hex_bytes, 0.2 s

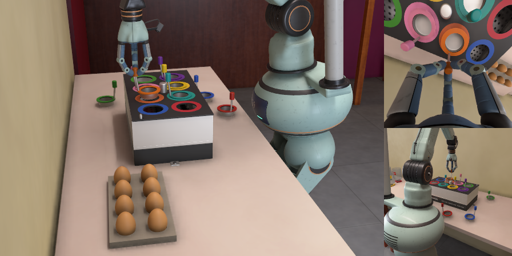R -171 422 1364, 0 100 1, 10 1 -99, 11, tips 0 -12 145, 11 7 146, -12 7 146. Base. Camera 655, 0 41 91, 100 1 0

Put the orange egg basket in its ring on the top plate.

7FE80187F800800800FFF800800800800800800800800800800800800
